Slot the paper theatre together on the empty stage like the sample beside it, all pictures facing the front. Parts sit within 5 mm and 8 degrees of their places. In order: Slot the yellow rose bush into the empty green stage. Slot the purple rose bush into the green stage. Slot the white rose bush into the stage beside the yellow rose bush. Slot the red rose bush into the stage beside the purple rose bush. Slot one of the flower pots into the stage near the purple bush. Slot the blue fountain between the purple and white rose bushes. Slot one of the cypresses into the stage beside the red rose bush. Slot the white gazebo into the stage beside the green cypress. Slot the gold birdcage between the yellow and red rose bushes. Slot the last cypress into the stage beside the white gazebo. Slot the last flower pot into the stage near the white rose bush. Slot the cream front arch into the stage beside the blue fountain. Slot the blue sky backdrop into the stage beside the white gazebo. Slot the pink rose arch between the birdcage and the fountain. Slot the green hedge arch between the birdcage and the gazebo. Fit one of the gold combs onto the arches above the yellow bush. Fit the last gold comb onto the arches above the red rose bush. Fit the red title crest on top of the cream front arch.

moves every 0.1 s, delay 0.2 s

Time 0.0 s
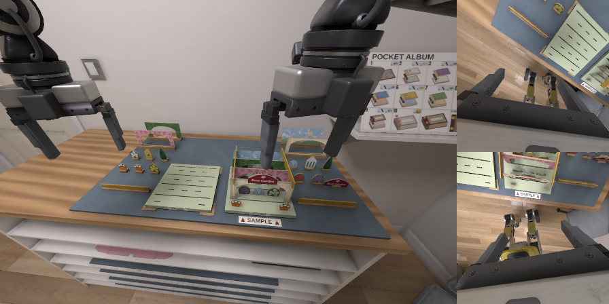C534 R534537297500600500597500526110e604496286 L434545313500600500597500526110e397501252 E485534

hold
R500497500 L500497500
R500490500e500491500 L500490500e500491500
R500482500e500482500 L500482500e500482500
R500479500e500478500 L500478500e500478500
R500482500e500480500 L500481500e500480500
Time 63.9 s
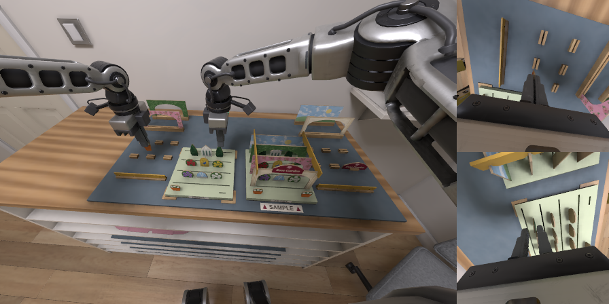C546 R503583344502600500493500400018e562510307 L440586340500600501507499600002e404511280 E494546

R550486515499500495500 L547497473
R551490516499500494500 L547500473
R552493516500500493500 L547501473499501500500
R552495516500500493500 L547501474e523491511
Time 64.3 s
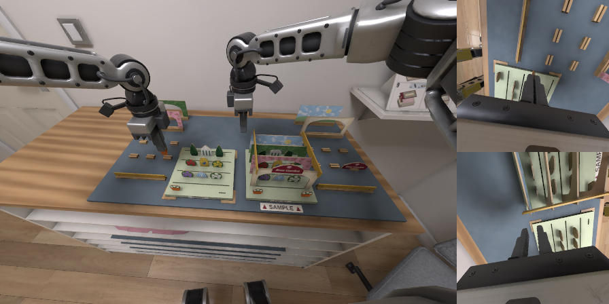C546 R521576349508600499493500400018e570507306 L457583330500600500507500600002e408506281 E494546

R552496516499500493500 L547502474e526492512
R552497516499500492500 L547504473e528493512
R552498516500500492500 L546506473e531495512
R553499516500500493500 L546507474e534498512
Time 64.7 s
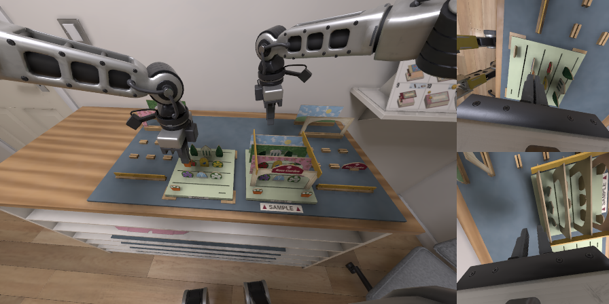C546 R544574356518598498493500400018e579506304 L478584319499600500507500600002e418503286 E494546

R552499516500500493500 L542512476e534502512
R552500516500500493500 L535520480e531506511
R551500516500500493500e509511501 L523522487
R552500516499500493500 L510519494
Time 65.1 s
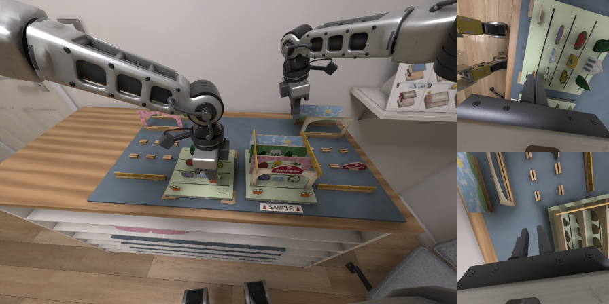C546 R566573363529596498493500400018e585508302 L496588308499600500508500600002e432502291 E494546

R552500516500500494500 L502512500
R551501516500500494500
R548503515500500495500
R543506514500500496500 L500500500
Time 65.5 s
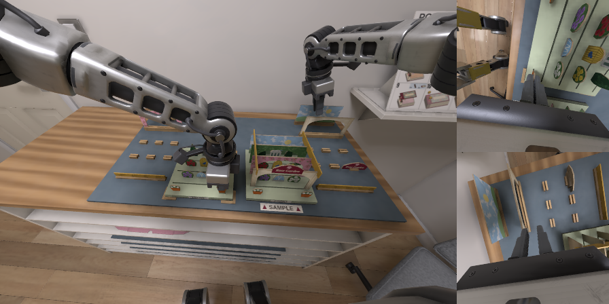C546 R590573370537593497493500400018e588512302 L501595305500600500507501600002e439505294 E494546

R531510510500500497500 L500500500
R514513505
R502510502
R499505501
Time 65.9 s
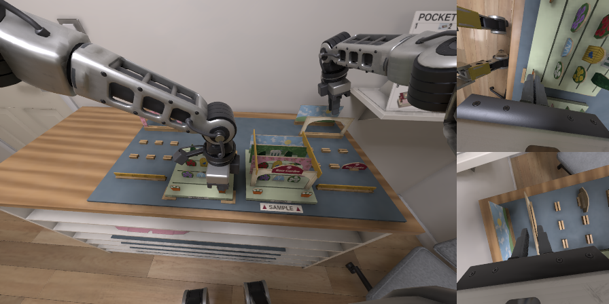C546 R606577374542591496492499400018e586519305 L501595306500600500507500600002e439505294 E494546

hold
R500500500
hold
R500502500
R500507500 L500501500
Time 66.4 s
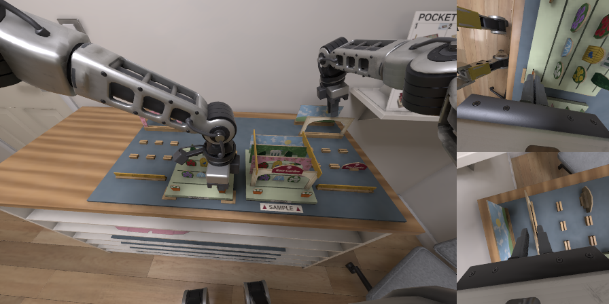C546 R606579375542591497493500400018e586521305 L501595306500600500508500600002e439505294 E494546

R499514500 L500503500
R499521500 L500505500
R499522500 L500506500
R500516500 L500507500
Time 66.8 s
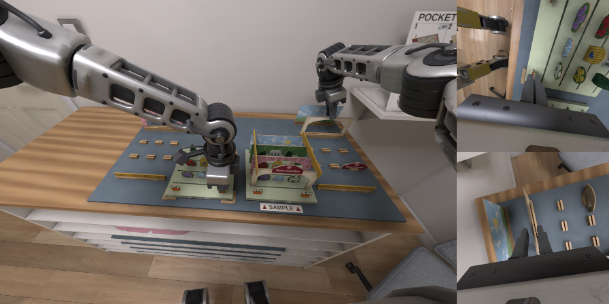C546 R605583375542591497493500400018e586522305 L501596306500600500507500600002e439506294 E494546

R500509500500500500482 L500508500
L500508500
R500501500 L500506500
hold
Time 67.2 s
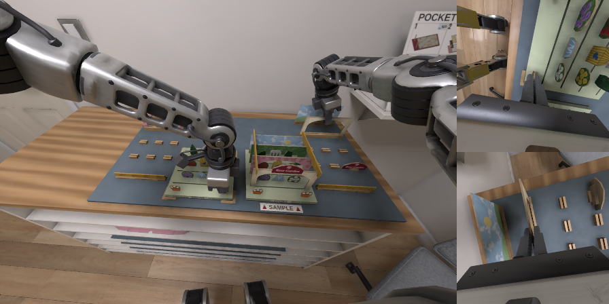C546 R605589375542591497493500400003e585526306 L501599306500600500507500600002e440508295 E494546

hold
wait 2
L500503500499500500516
hold
hold
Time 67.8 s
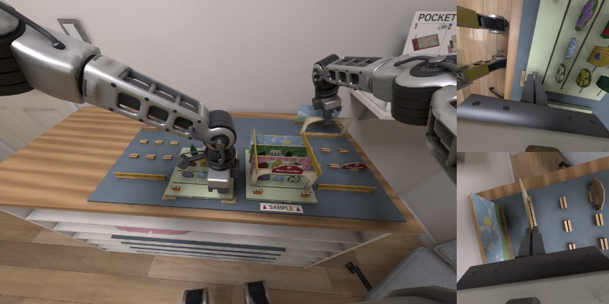C546 R605589375542591497493500400003e585526306 L501600306500600500507500600002e440508295 E494546

hold
R500497500 L500496500
R500491500 L499490500
R500479500 L496480500500499502500
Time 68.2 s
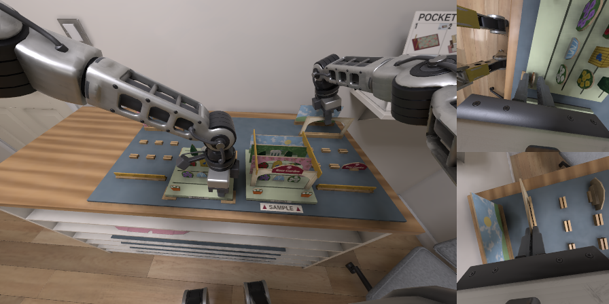C546 R605589375542591497493500400003e585526306 L501600306500600499507501600018e440508295 E494546

R500465500 L491468501500498503500
R499455497 L483461502500496504500
R495450492 L472459503500495506500
R490455484 L463462504499495508500e478476482
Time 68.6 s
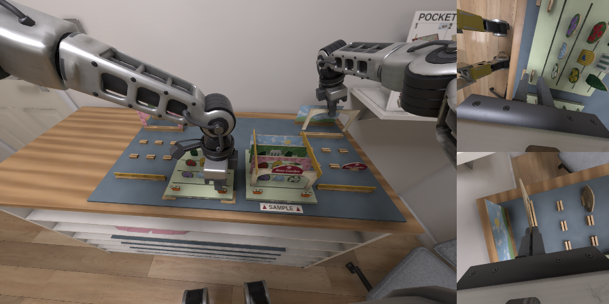C546 R605578375542591497493500400003e585522305 L498590306497600499505501600018e438504293 E494546

R485468474500500500500 L456468506499494508500e476479481
R484482472 L452474507499494508500
R488493479 L449479507499494509500
R492499488e510500494 L447484507499493509500
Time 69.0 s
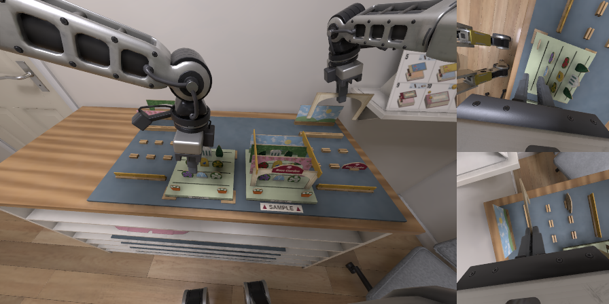C546 R600561367542591497493500400003e593509299 L481574308486599498496502600018e428494286 E494546

Re505503498 L446488507499493509500
L446490507500494509500
L446492507500494509500
L446493507499494509500
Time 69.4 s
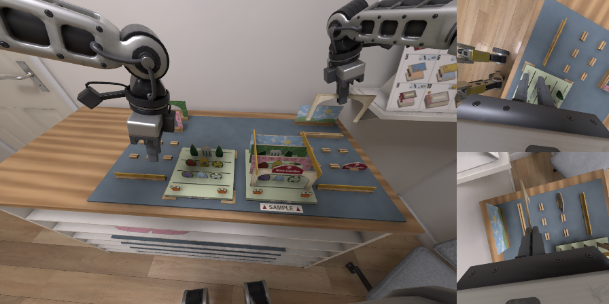C546 R598560362542591497493500400003e598506296 L458567311474596494486502599018e416491278 E494546

L445495508499494508500e476511487
L448496507500495507500
R500500500 L452498506500496505500
L462498506500498504500
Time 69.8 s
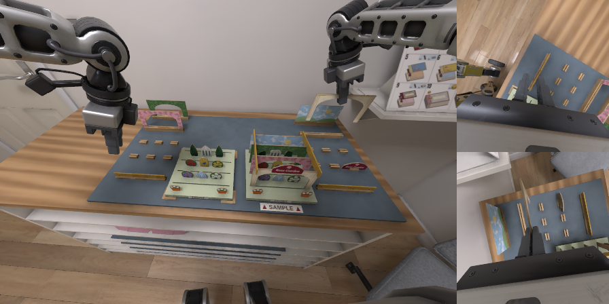C546 R598560362542591497493500400003e598506296 L434565314464593490477501597018e406492272 E494546

L475500504500499503500
L487500502500499502500
L495500501
hold
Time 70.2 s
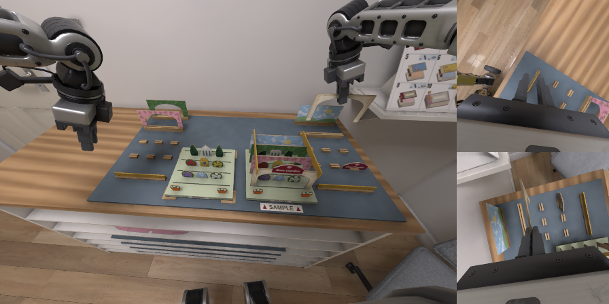C546 R598560362542591497493500400003e598506296 L420564316460591489474500597018e399495267 E494546

hold
B500500501
B500500507
B500500519
B500500534
